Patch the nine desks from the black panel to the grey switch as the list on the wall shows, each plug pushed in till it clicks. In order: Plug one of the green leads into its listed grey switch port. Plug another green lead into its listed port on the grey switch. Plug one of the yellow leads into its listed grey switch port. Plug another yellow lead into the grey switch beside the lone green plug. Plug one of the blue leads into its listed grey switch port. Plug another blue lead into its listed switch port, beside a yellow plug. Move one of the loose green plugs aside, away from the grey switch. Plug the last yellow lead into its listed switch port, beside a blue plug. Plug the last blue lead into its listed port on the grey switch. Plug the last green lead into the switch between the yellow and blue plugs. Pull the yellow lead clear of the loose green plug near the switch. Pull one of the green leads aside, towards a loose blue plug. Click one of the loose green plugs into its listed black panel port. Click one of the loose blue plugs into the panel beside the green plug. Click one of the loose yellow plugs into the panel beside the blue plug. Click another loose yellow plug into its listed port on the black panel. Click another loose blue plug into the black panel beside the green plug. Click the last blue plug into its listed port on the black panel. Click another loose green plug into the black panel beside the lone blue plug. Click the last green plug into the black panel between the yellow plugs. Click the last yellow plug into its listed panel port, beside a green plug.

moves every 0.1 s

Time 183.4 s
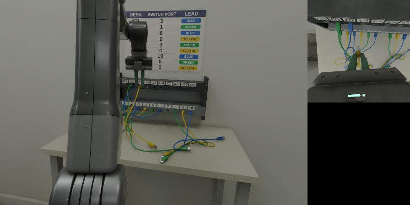C512 R486529463501597524600500493012e474458357

R508501517501508500500
R507502516501507500500
R507502517501506499500
R506504519501504499500
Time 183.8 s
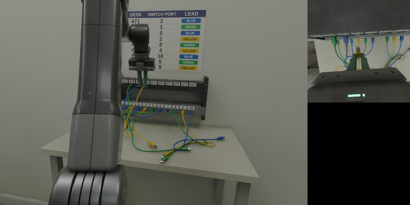C512 R489530471504597525599500483012e474461364

R505505519500503500500
R504504515
R502502509
R501500503
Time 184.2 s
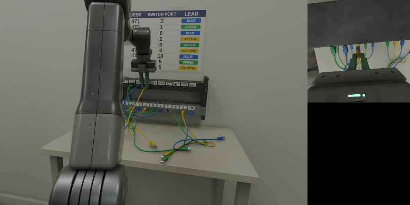C512 R491532477505597525598500481012e474464371

hold
hold
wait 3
R499499498
hold
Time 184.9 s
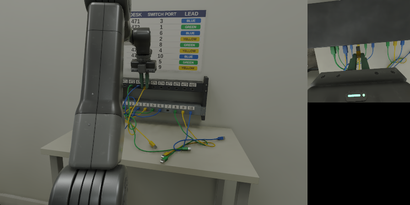C512 R490532477505597525598500481012e474464371

hold
hold
hold
hold
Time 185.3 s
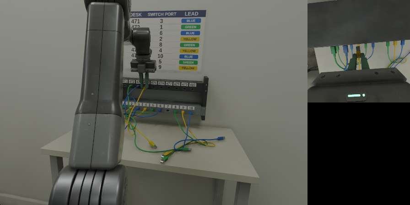C512 R490532477505597525598500481012e474464371

hold
hold
hold
hold
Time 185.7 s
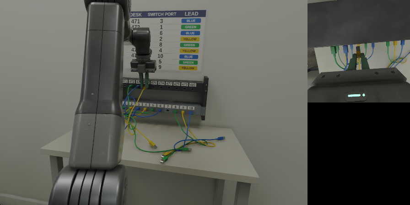C512 R490532477505597525598500481012e474464371

hold
R500498498496500501500
R500498498491500502500
R500499498490500502500
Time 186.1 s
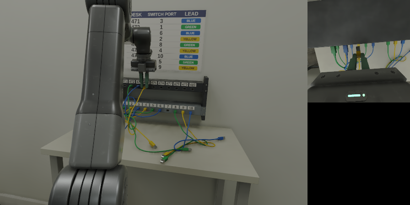C512 R490532477503598518598500481012e474465375

R500498498491500502500
R500498498494500501500
hold
hold
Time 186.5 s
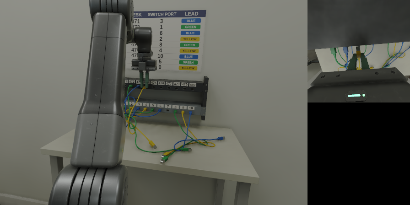C512 R490532476502600509598500481012e474468380

hold
hold
hold
hold
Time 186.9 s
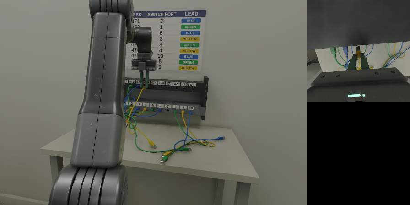C512 R490532476502600509598500481012e474468380

hold
R500498499
R501497501
R501497503499500500500
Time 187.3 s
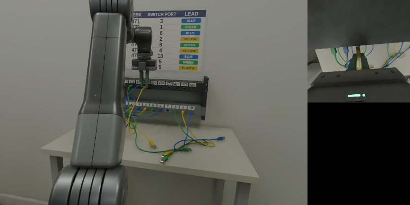C512 R490531477502600509598500481012e474468380

R501498504
R501499504
R501499503
R501499503
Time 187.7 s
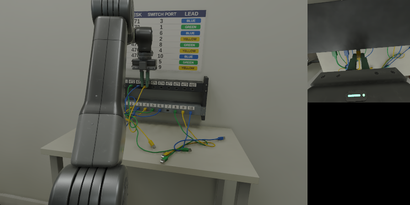C512 R490531479502600508598500481013e474470383

R502499504
R502499505
R502499506
R502499506
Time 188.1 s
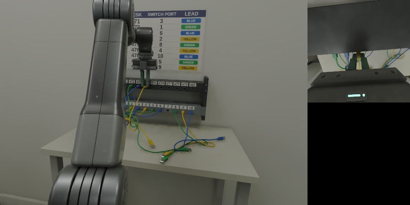C512 R491531480501600507598500481012e475471385

R502499507
R502499509
R502499511
R502499511
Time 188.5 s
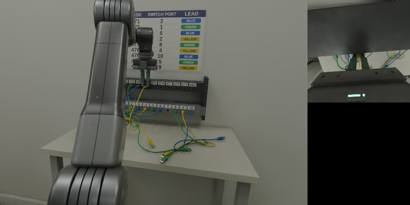C512 R491531482501600506598500481013e475473387

R502499509
hold
hold
R501499504
R501499500504500500510
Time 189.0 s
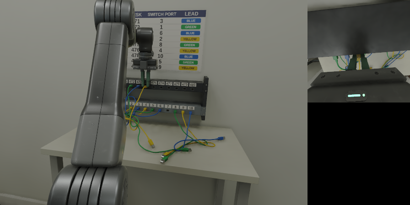C512 R491531482501600506598500481012e475473387

R501499500503500500508
R501499500
hold
hold
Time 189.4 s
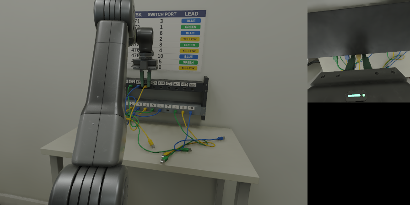C512 R491531482501600508598500481020e475472386

hold
hold
hold
R499496497
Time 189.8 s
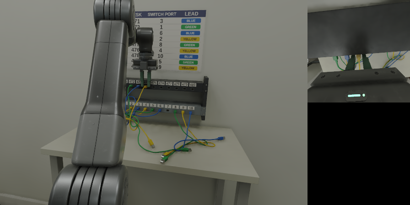C512 R491531482501600509598500481020e475472386

R499493494
R500489488500501500500
R502486482500503500500
R505484473499508500500
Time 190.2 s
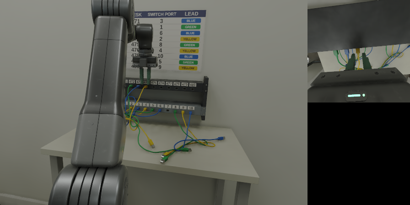C512 R491527478502600509598500479020e475469381

R509486466499514500500
R512494461499521500500
R513502458498527501500
R513511460498532502500
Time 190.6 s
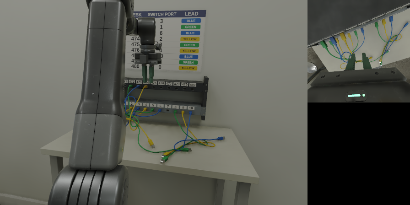C512 R496525462503600506587500450020e476462367

R513516464498533502500
R510516473498528501500
R507513480499522501500
R506511483499519501500
